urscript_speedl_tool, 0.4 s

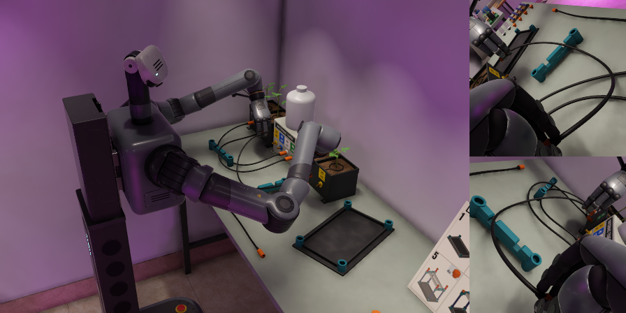R 237 949 1468, 8 100 3, -49 1 87, 7, tips 18 37 122, 25 60 124, 6 61 125, -14 43 56. L 92 948 1789, 7 100 4, -30 -2 96, 7, tips 16 -34 123, 24 -56 125, 6 -59 125, -14 -43 57. Base. Camera 1060, -1 51 86, 100 1 0

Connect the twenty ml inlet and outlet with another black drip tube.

speedl(in_tool([-0.023, -0.002, 0.115, -0.01, 0.05, 0.00]), a=5) # right
rq_move(255) # right
set_thumb([0.000, 0.003, -0.002]) # right
set_index([0.000, 0.000, 0.000]) # right
set_middle([0.000, -0.003, 0.001]) # right
set_ring([0.000, 0.000, 0.000]) # right
speedl(in_tool([-0.030, 0.003, 0.113, 0.02, 0.04, 0.00]), a=5) # left
rq_move(255) # left
set_thumb([0.000, 0.000, 0.000]) # left
set_index([0.000, 0.000, 0.000]) # left
set_middle([0.000, 0.000, 0.000]) # left
set_ring([0.000, 0.000, 0.000]) # left
set_base([0.000, 0.000, 0.000])
